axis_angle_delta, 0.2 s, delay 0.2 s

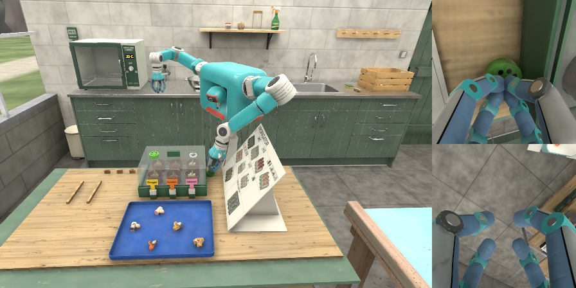R 328 -393 246, -1 0 -100, 58 81 -1, 30, tips 0 -22 123, 22 0 124, 0 22 123, -22 0 123. L 362 383 44, 26 -14 -96, 93 30 21, 1, tips 0 8 123, 7 0 123, 0 -7 124, -7 0 123. Base. Camera 893 1264 692, -47 -76 -45, -85 52 2

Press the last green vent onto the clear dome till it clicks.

right position: 0.0 0.0 0.0; gripper: 3.0; thumb: 0.0 0.0 0.0; index: 0.0 0.0 0.0; middle: 0.0 0.0 0.0; ring: 0.1 0.0 0.0
left position: 0.2 -0.1 -0.4; rotation: -0.64 -0.49 0.59 0.8; gripper: 0.0; thumb: 0.0 -0.4 -0.2; index: -0.6 0.0 -0.3; middle: 0.0 0.6 -0.4; ring: 0.6 0.0 -0.3
